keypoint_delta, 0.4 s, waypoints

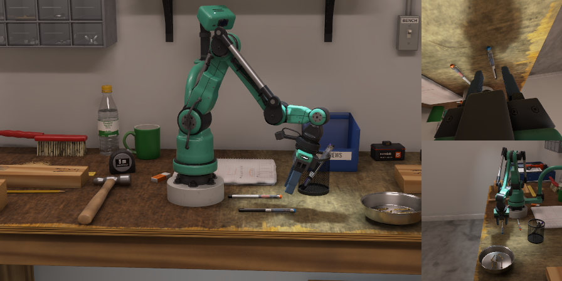R 183 508 1577, -36 93 3, -8 0 -100, 34. Camera 1456, 0 24 97, 100 1 0

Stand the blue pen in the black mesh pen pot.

R491552502501500499501500499
